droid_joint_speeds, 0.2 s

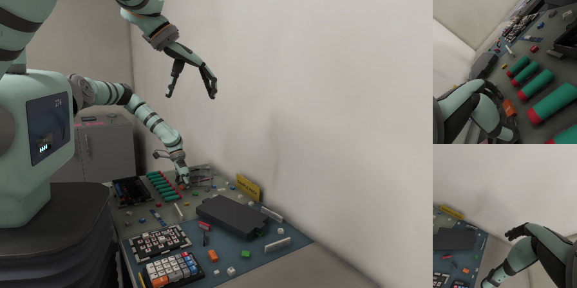R joints 136 47 -88 111 -114 96 -116, 406 5 1225, 0 0 -100, 100 0 0, 81, tips 13 -10 103, 18 89 104, 3 90 105. L joints 31 85 -63 104 124 -30 -54, 378 350 807, 0 0 -100, -51 86 0, 25, tips 13 -13 90, 13 -65 91, 5 -37 62. Torso joints 275. Base. Camera 390 -612 1297, 12 95 -30, 99 -12 2

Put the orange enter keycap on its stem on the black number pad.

[0.00, 0.00, 0.00, -0.01, 0.00, 0.00, 0.00, 0.00, 0.000, 0.000, 0.000, 0.000, 0.000, 0.000, 0.000, 0.000, 0.000, -0.02, -0.03, 0.01, -0.05, 0.02, -0.01, -0.04, 0.69, 0.000, 0.000, 0.000, 0.000, 0.000, 0.000, 0.000, 0.000, 0.000, 0.000, 0.000, 0.000, 0.00]
